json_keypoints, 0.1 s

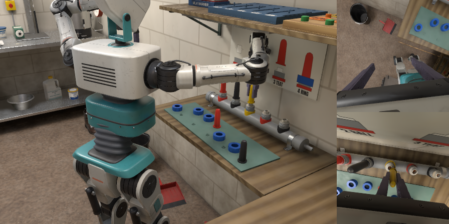R 511 -406 163, -1 0 -100, -46 -89 0, 22. L 328 196 324, 0 0 -100, 0 -100 0, 128. Base. Camera -879 -827 718, 76 49 -42, 54 -84 -1
{"right": {"points": [512.5, -406.1, 282.6, 520.8, -387.5, 162.6, 501.7, -424.4, 162.7]}, "left": {"points": [328.1, 196.5, 444.2, 328.2, 122.4, 324.2, 328.0, 270.4, 324.1]}, "base": [0.0, 0.0, 0.000]}

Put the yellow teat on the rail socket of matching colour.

{"right": {"points": [527.8, -398.4, 285.6, 536.7, -381.1, 165.6, 518.8, -415.7, 165.6]}, "left": {"points": [327.9, 196.3, 444.8, 328.0, 122.2, 324.9, 327.8, 270.2, 324.8]}}
